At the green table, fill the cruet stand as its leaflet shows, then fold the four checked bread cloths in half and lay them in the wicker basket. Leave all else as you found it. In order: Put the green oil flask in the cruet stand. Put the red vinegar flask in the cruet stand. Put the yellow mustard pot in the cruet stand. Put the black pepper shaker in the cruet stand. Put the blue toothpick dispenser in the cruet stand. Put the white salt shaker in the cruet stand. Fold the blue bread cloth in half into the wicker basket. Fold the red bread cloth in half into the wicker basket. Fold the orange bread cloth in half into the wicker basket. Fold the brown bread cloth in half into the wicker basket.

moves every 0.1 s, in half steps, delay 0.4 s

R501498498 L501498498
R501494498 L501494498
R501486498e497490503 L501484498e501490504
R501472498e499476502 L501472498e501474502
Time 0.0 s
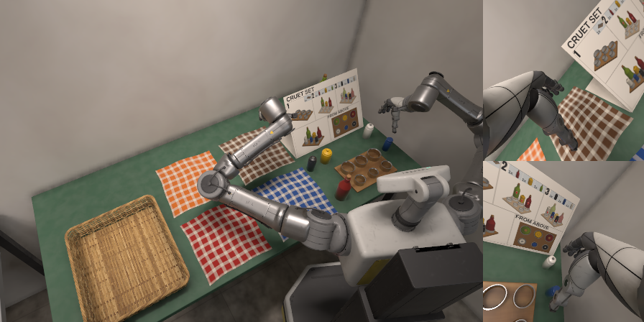C551 R653742496500600500490500600104t509490633i525612635m507613635r489613631e734723449 L525743487500600500510500400104t509510633i525388635m507387635r489387631e472736407

R501458498e498460501 L501458498e502462501
R501450498e498454501 L501450498e504458505
R501446498e497456503 L499446498e504456507
R499448498e497456503 L499448498e504454505
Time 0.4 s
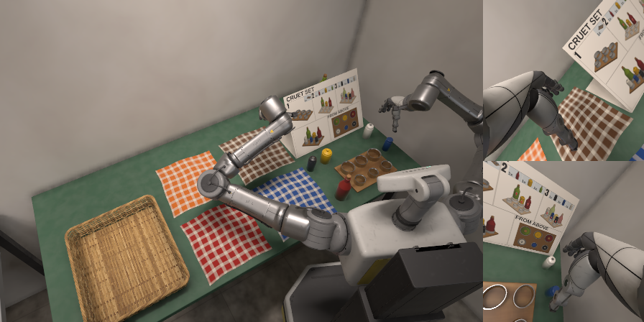C551 R653739496500600500490500600104t509490633i525612635m507613635r489613631e734720449 L526740487500600500510500400104t509510633i525388635m507387635r489387631e472733407

R499454498e497458503 L501452498e501458504
R501460498e500462500 L501458498e502462501
R501460498e500462500 L501460498e502464501
R501458498e499462502 L499458498e501462504
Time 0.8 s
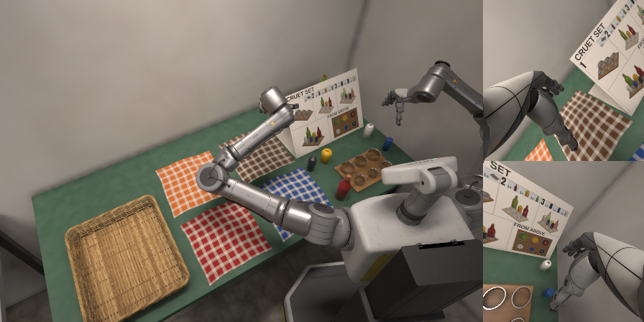C551 R653729496500600500490500600104t509490633i525612635m507613635r489613631e734712449 L525731487500600500509500400104t509510633i525388635m507387635r489387631e472726408

R499454498e497460503 L501454498e503458503
R499456498e499460502 L501456498e503460503
R501458498e499460502 L501456498e501460504
R501454498e500456500 L501454498e502458501
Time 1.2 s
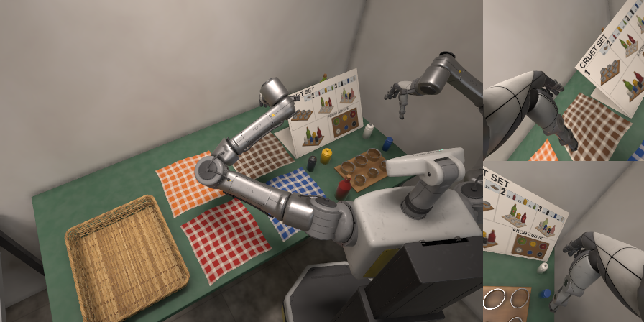C551 R653720496500600500490500600104t509490633i525612635m507613635r489613631e734701449 L525721487500600500509500400104t509510633i525388635m507387635r489387631e472715408

R501456498e500458500 L501456498e502460501
R501460498e499464502 L501462498e501464502
R501472498e501472502 L499470498e500470500
R501486498 L501484498e500484500
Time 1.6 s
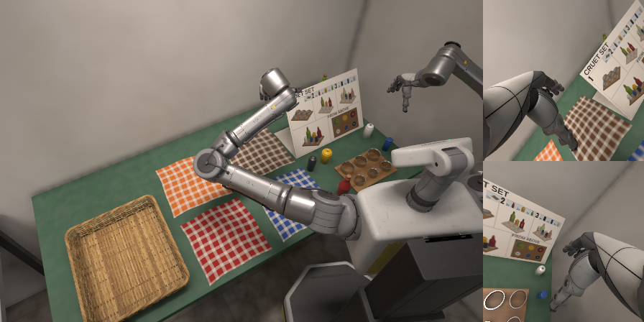C551 R653712496500600500490500600104t509490633i525612635m507613635r489613631e734694449 L526713487500600500510500400104t509510633i525388635m507387635r489387631e472708408

R501496498
hold
hold
hold
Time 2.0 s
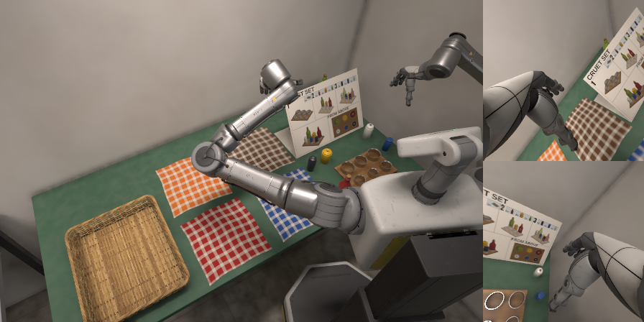C551 R653705496500600500490500600104t509490633i525612635m507613635r489613631e734685449 L526706487500600500509500400104t509510633i525388635m507387635r489387631e472698407

hold
B501499506
B504496518
B508493534
B511490549
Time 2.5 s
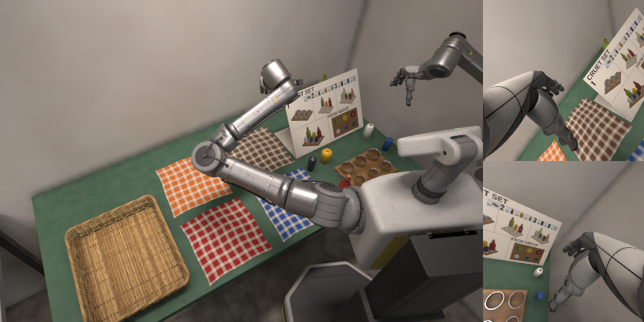C551 R653705496500600500490500600104t509490633i525612635m507613635r489613631e734686449 L526706487500600500510500400104t509510633i525388635m507387635r489387631e472699407

B514488561
L499498498 B516487569
B517487572
B516487570
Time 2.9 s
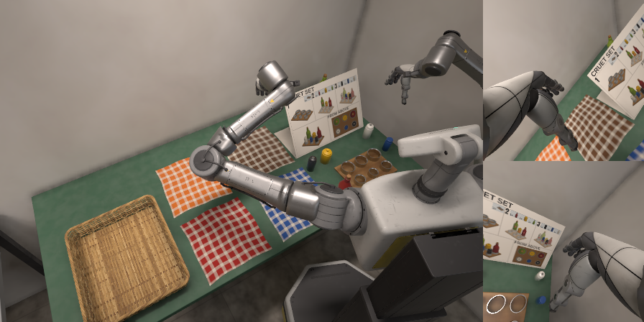C551 R645704500500600500484500599104t509490633i525612635m507613635r489613631e727686462 L518706483500600500516500401104t509510633i525388635m507387635r489387631e469699397

B514488563
B512490553
B509492540
B505495524
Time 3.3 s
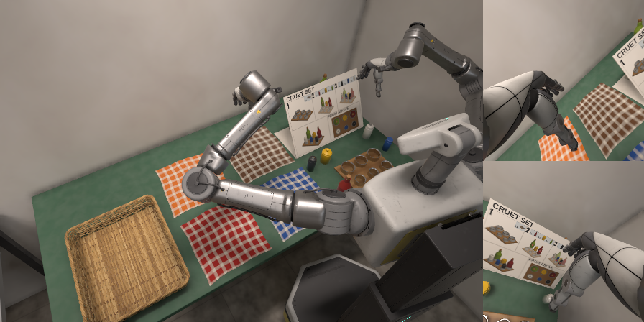C551 R618705510500600500464500593104t509490633i525612635m507613635r489613631e705686489 L497706468500600500536500407104t509510633i525388635m507387635r489387631e467699373

hold
hold
hold
hold
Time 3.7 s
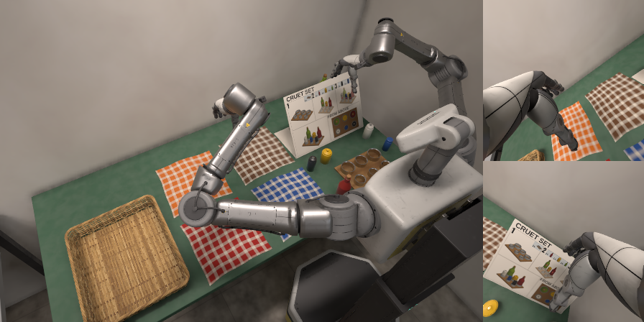C551 R598705514500600500451500587104t509490633i525612635m507613635r489613631e690685503 L484706454500600500549500413104t509510633i525388635m507387635r489387631e468698358

hold
R503500512500502500500t500502501i500498501m500497500r500497500
R505500526500504500500t501506501i500494501m500494500r500494500
R508500542500506500500t501509501i500491501m500491500r500491500
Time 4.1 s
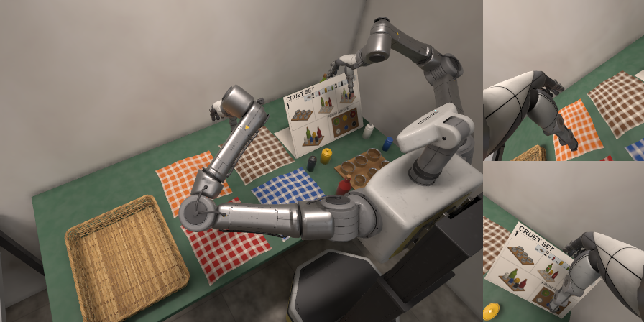C551 R597704513500600500451500587104t509490633i525612635m507613635r489613631e690685503 L484706453500600500549500413104t509510633i525388635m507387635r489387631e468699358

R509500554500506500500t502510500i500492499m500489500r500490500
R510500564500508500500t502510500m500489500r500489500
R509502570500510500500t502509500m500489500r500489500
R510502574500510500500t502509500i500498499m500489500r500489500
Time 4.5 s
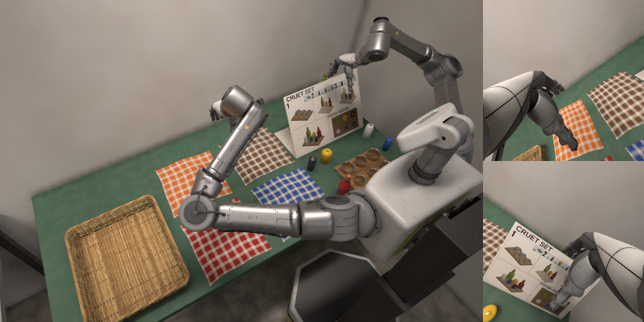C551 R597705516500600500452500588101t509492634i525609636m507610635r489610631e690686503 L484706453500600500549500413104t509510633i525388635m507387635r489387631e468699358

R510502574500508500500t501504500i500494500m500495500r500495500
R510502574500508500500t501503500i500490500m500496500r500496500
R509502574500510500500t501503500i500495500m500498500
R509502574500510500500i500495500
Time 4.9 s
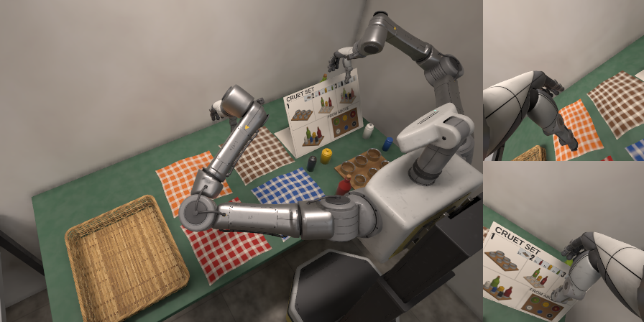C551 R599705531501600498458502591075t511506634i525600635m506595635r489595631e690686503 L484706453500600500549500413104t509510633i525388635m507387635r489387631e468699358

R508502573500510500500t500503500i500498500
R510502572502510499500t500510499i500493500m500496499
R510504572502510499500t500501500i500498500m500499500
R510510572500510500500m500501500
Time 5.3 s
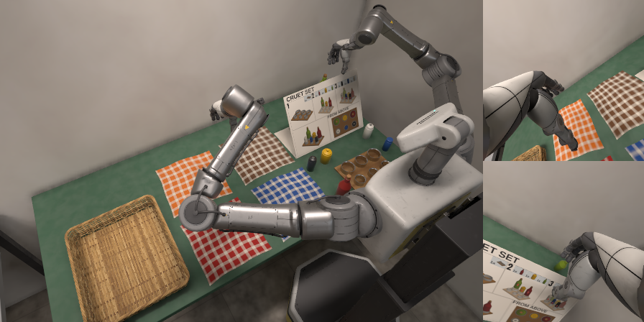C551 R601706548501600497464503593063t512511634i525592635m506589635r489590631e687686504 L484706453500600500549500413104t509510633i525388635m507387635r489387631e468698358

R510518572500510500500
R509526568500510500500m500501500
R508532564500510500500
R506534559500508500500
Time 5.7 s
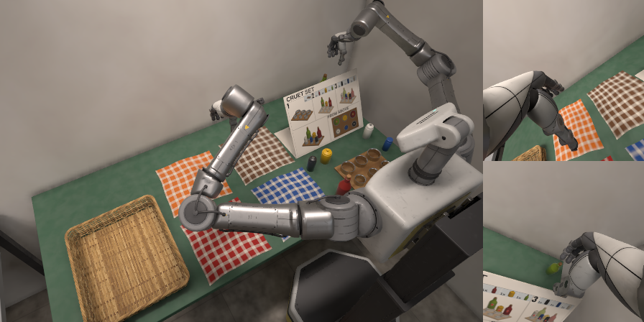C551 R602707564501600496471504595054t513516634i525587635m506587635r489590631e682686505 L484706453500600500549500413104t509510633i525388635m507387635r489387631e468698358

R507532554500508500500
R505528546500506500500
R504524536502506499500
R503518526502504499500
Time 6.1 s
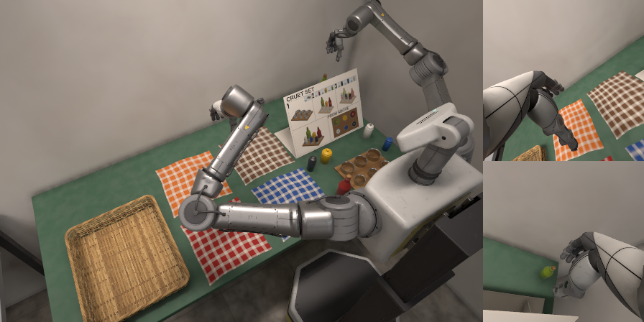C551 R604713578501600494477506597059t513514634i525588635m506589635r489590631e675687506 L484706453500600500549500413104t509510633i525388635m507387635r489387631e468698358

R503512518
R502504508501502502500
hold
hold
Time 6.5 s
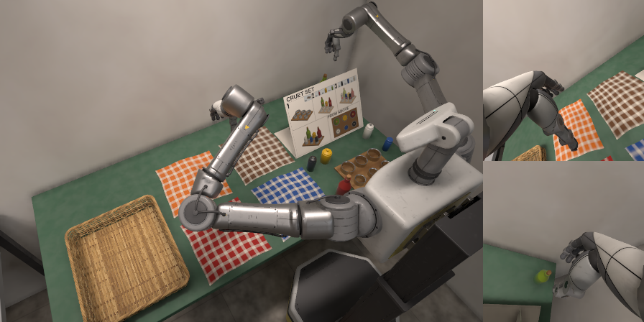C551 R605720588502600493482507598059t512513634i525588635m506589635r489590631e669688507 L484706454500600500549500413104t509510633i525388635m507387635r489387631e468698358

hold
hold
hold
R501496496
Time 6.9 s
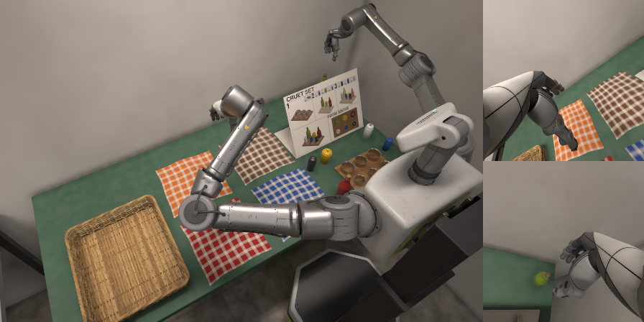C551 R605721590501600493483507598059t512513634i525588635m506589635r489590631e668688507 L484706453500600500549500413104t509510633i525388635m507387635r489387631e468698358

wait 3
R502506501502500499500t501503500i500497500m500497500r500497500
R504516507t501505500i500495500m500495500r500495500
R506528513502502499500r500495500
R507536517502504501500t501504500i500495500m500495500r500495500
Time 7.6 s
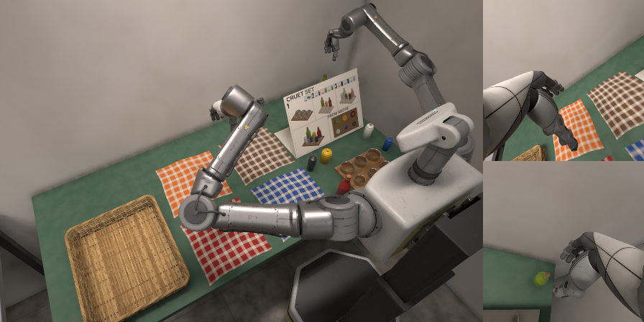C551 R605721590501600493483507598059t512513634i525588635m506589635r489590631e668688507 L484706453500600500549500413104t509510633i525388635m507387635r489387631e468698358

R505544517504504501500t500504500i500498500m500499500r500496500e484532502
R505550517t501513498i500493499m500496499e484534502
R506554515504502499500t500501500i500499500m500499500
R505554511t500505499i500496500m500497500
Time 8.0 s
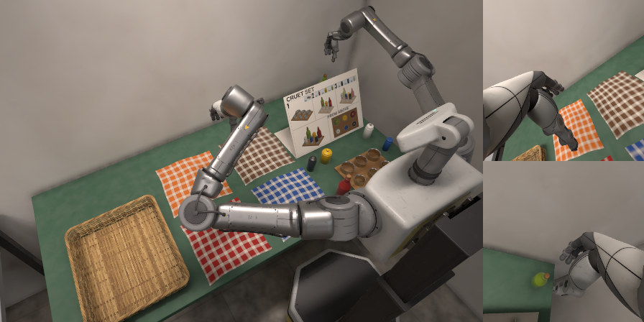C551 R605726593501600494484506599049t513518634i525583635m506584635r489584631e667690507 L484706453500600500549500413104t509510633i525388635m507387635r489387631e468698358

R504552505t499494501i500503501m500500501
R502546501i500502500
R502540499m500501500
R501534498
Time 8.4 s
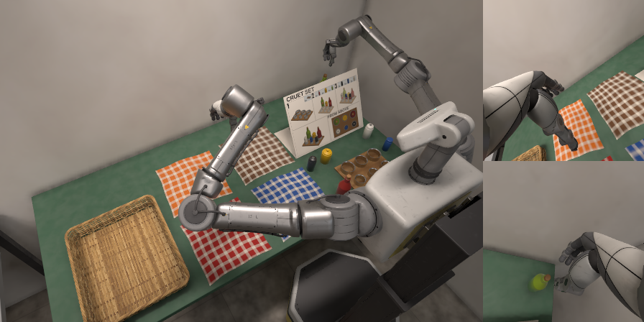C551 R606738597501600496486504599040t514524634i525579635m506581635r489582631e666696507 L484706453500600500549500413104t509510633i525388635m507387635r489387631e468698358

R501524498
R501516498
R501508498
hold
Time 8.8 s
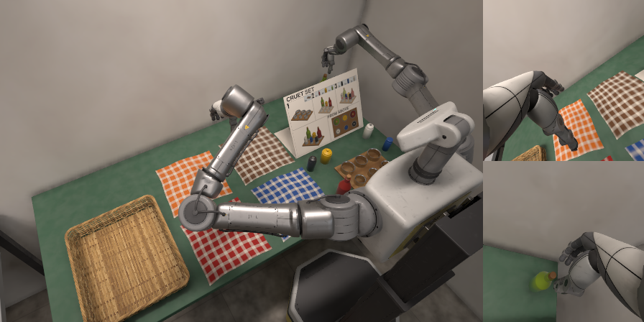C551 R606747597501600496486504599044t514520634i525581635m506581635r489582631e665701507 L484706453500600500549500413104t509510633i525388635m507387635r489387631e468698358

hold
hold
R501502496501500502500t501504500i500497500m500497500r500496500
R501508496i500496500m500495500
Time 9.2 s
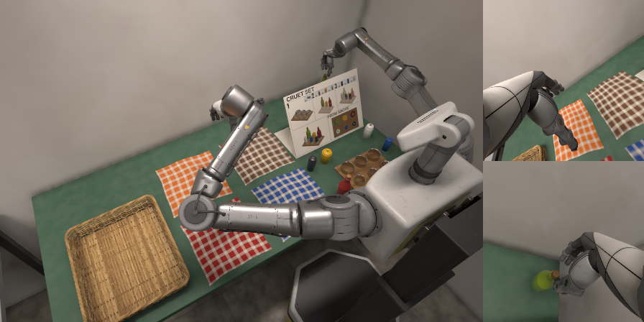C551 R606749597501600497486504599045t514520634i525581635m506581635r489582631e665702506 L484706453500600500549500413104t509510633i525388635m507387635r489387631e468698358

R503516497t500501500i500499500m500499500r500496500
R501520498t500506499i500498500m500499500
R501524496t500501500i500499500m500499500
R501524496t500504500i500498500
R501522496t500510498i500494499m500496499
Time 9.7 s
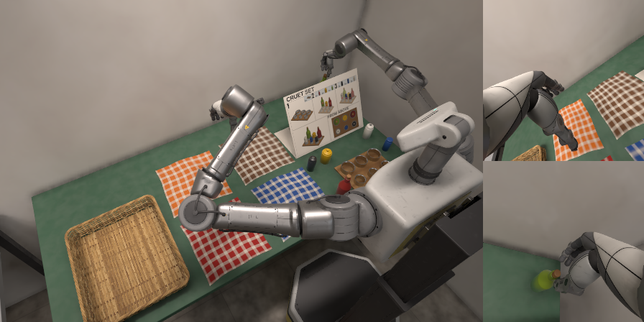C551 R606751597501600497486503599038t514523634i525578635m506578635r489578631e666703506 L484706453500600500549500413104t509510633i525388635m507387635r489387631e468698358

R501516496t500501500i500499500m500499500
R501512498501502502500t499497500
R501508498
Rm500501500
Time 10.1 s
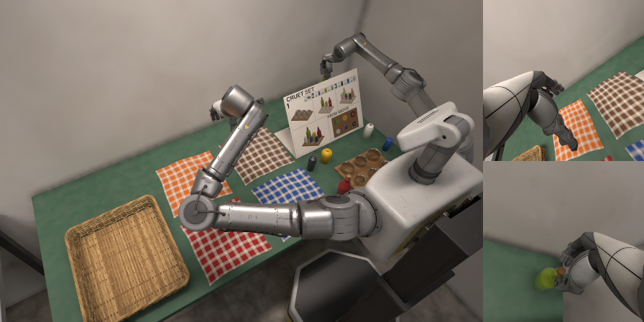C551 R606757597501600497486503599032t515528634i525576635m506576635r489577631e666706506 L484706453500600500549500413104t509510633i525388635m507387635r489387631e468698358

hold
Rt500501500i500499500m500499500r500498500
Rt501504500i500496500m500496500r500495500
Rr500495500
